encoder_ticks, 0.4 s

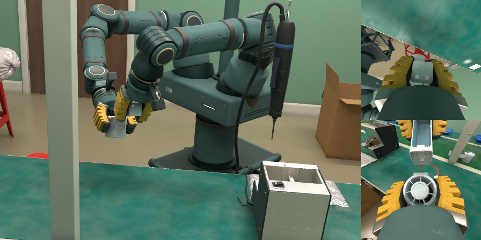R joints 7 78 46 75 15 13 73, 664 225 125, 26 90 -34, 96 -20 22, 51. L joints 33 57 51 52 142 -84 73, 685 306 192, 3 -39 -92, 93 -33 17, 27. Torso joints 7. Camera 1327 1143 615, -64 -67 -38, -74 67 7
2122,2934,2573,2903,2219,2195,2876,51,2428,2695,2627,2639,3661,1097,2876,27,7

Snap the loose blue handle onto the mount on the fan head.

2123,2934,2573,2903,2219,2195,2876,42,2422,2736,2616,2580,3648,1090,2838,5,7
